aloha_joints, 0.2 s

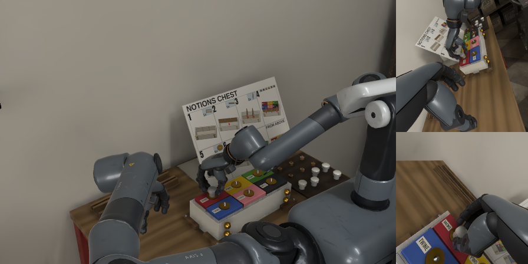R joints 97 55 -101 120 52 -51 81, 551 6 117, 0 -1 -100, 92 39 0, 25, tips 17 27 123, 25 68 125, 6 68 124, -13 40 65. L joints 90 116 -83 136 125 -51 -28, 438 261 209, 1 0 -100, -52 85 0, 66, tips 17 -6 124, 27 -88 125, 6 -88 125, -13 -40 67. Torso joints 590. Base. Camera -333 623 936, 73 -47 -50, -54 -84 0
[1.579, 2.030, -1.451, 2.374, 2.186, -0.882, -0.490, 0.68, 0.017, -0.006, 0.124, 0.027, -0.088, 0.125, 0.006, -0.088, 0.125, -0.013, -0.040, 0.067, 1.688, 0.963, -1.771, 2.099, 0.915, -0.884, 1.407, 0.26, 0.017, 0.027, 0.123, 0.025, 0.068, 0.125, 0.006, 0.068, 0.124, -0.013, 0.040, 0.065, 0.590, 0.000, 0.000, 0.000]

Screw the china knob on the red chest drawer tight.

[1.580, 2.030, -1.450, 2.372, 2.188, -0.884, -0.491, 0.69, 0.017, -0.006, 0.124, 0.028, -0.088, 0.125, 0.006, -0.088, 0.125, -0.013, -0.040, 0.067, 1.725, 1.013, -1.816, 2.068, 1.086, -0.620, 0.985, 0.31, 0.017, 0.024, 0.124, 0.026, 0.070, 0.125, 0.006, 0.069, 0.125, -0.013, 0.040, 0.067, 0.590, 0.000, 0.000, 0.000]
